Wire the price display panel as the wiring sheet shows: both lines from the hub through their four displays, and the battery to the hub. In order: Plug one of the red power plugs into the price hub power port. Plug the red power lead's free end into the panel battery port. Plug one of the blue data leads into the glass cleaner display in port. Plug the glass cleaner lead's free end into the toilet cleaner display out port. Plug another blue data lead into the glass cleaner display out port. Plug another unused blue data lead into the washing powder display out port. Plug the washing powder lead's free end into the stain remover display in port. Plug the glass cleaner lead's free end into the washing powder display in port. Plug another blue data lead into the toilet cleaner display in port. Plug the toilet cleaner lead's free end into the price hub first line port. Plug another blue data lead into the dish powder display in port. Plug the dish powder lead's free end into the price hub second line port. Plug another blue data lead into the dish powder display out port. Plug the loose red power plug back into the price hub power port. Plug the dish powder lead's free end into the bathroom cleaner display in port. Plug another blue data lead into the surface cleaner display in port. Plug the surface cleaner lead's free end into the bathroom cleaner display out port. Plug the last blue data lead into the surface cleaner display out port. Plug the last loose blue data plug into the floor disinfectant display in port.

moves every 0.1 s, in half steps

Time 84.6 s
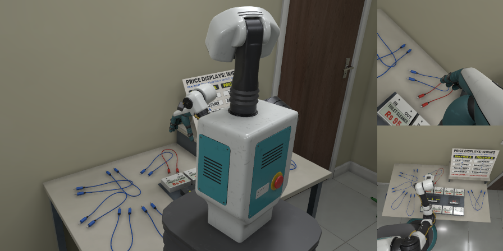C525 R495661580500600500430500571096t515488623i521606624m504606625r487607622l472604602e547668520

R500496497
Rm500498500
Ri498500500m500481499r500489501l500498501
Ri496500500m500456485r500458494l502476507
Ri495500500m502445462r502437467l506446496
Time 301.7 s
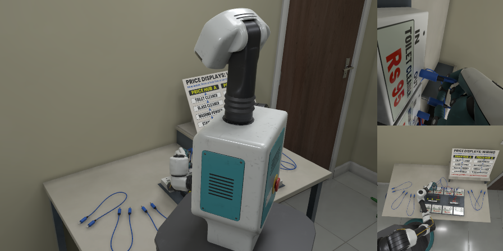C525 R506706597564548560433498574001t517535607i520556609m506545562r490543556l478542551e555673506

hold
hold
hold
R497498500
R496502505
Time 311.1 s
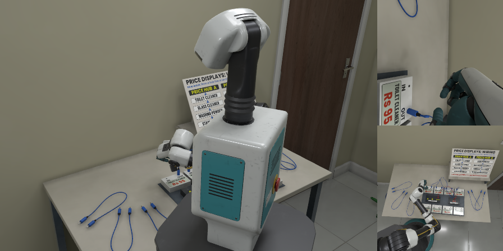C525 R484694578527578556405510531009t518530606i518564608m506544574r490540566l478539559e564667513

R473494453484468500500
R474494452484466500500
R474494452484466500500
R476496450484466500500
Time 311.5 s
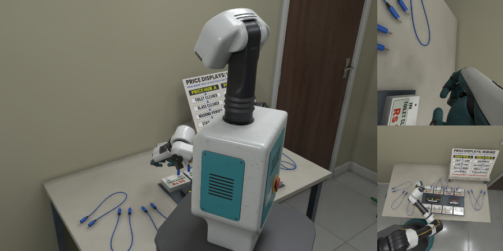C525 R479693569513584552401512506009t518530606i518564608m506544574r490540566l478539559e568664515

R476500446486466502500
R479502445487466500500
R482502445487468500500
R483504444486468502500
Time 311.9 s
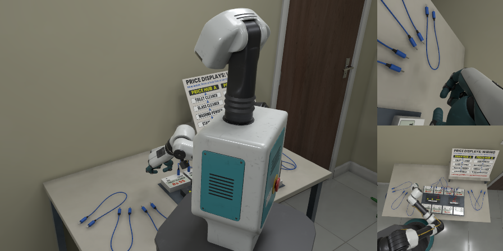C525 R475694559503588547402512484009t518530606i518564608m506544574r490540566l478539559e569663517

R482508442486466504500
R483514444486466504500
R484520446488466506500
R484536452489470507500
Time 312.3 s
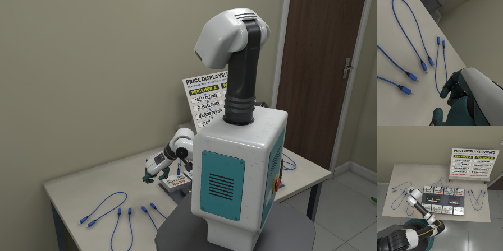C525 R470697546488592537410506457009t518530606i518564608m506544574r490540566l478539559e571663516

R485552460489474507500
R489556476493484505500
R492548491498492503500
R495528496
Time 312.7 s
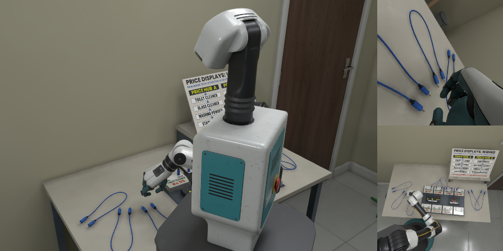C525 R468707540481593530416500446009t518530606i518564608m506544574r490540566l478539559e569667510

R498508499
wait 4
R498498499
hold
R496500499
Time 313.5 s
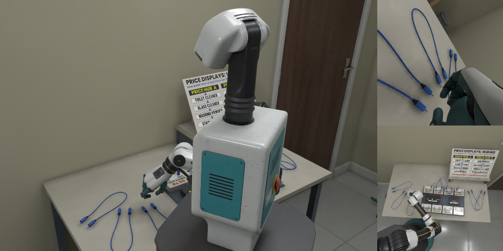C525 R468709540480593530416500445009t518530606i518564608m506544574r490540566l478539559e568668509

hold
R498498499
hold
hold
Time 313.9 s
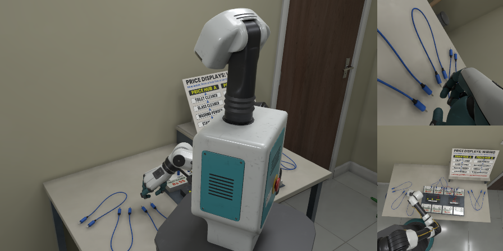C525 R468710540480593530416500445009t518530606i518564608m506544574r490540566l478539559e568668509

R501502498506500505500
R504508498513498510500
R505512497519498512500
R504514498521500512500
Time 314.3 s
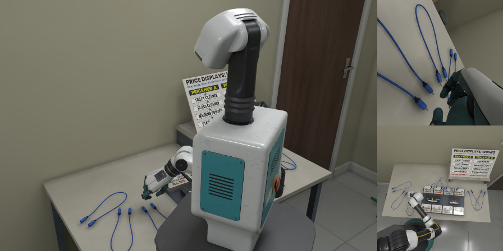C525 R468711541475590537417500445009t518530606i518564608m506544574r490540566l478539559e571668506

R504518498523500513500
R504522498522500515500
R504524498520498513500
R502524497517498511500
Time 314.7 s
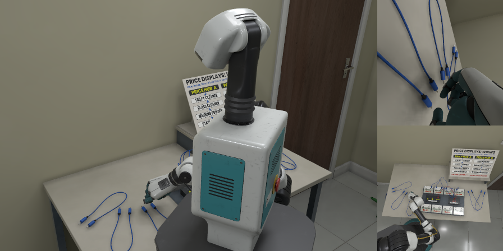C525 R469716541467580550417500444009t518530606i518564608m506544574r490540566l478539559e574670497

R500526497511500506500
R498528499
R497522500502500501500
R498516499
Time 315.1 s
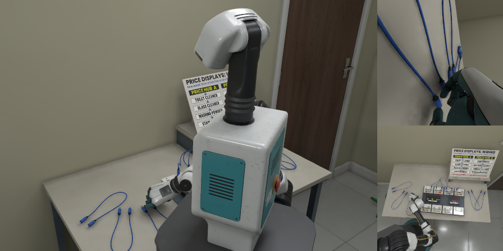C525 R469721541464577553417500444009t518530606i518564608m506544574r490540566l478539559e574672492

R498512499
R498508499
hold
hold
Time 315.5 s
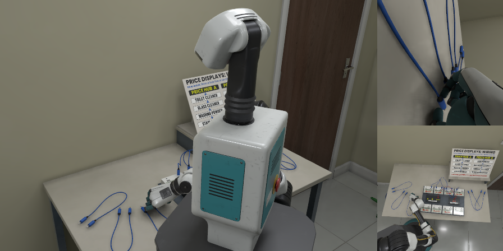C525 R469723541464576553417500444009t517530606i518564607m506544574r490540566l478539559e573672492

Rt500504500i500495500
R498500499
hold
Rt500502500i500495500
